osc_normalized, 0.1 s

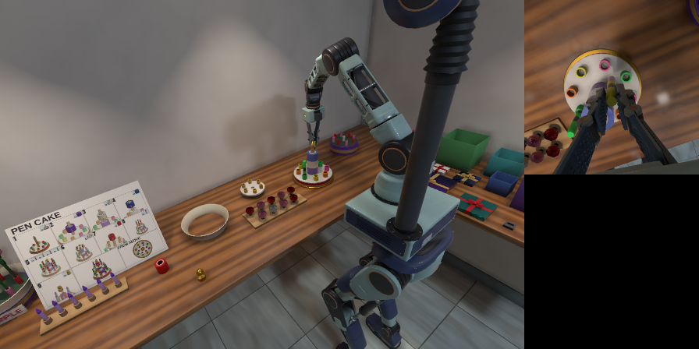R 564 -153 181, 0 -2 -100, -18 -98 1, 15. Base. Camera -317 709 773, 73 -44 -53, -57 -82 -11

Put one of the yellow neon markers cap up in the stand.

[0.062, 0.109, -0.006, 0.000, 0.000, 0.000, 0.91, 0.000, 0.000, 0.000]
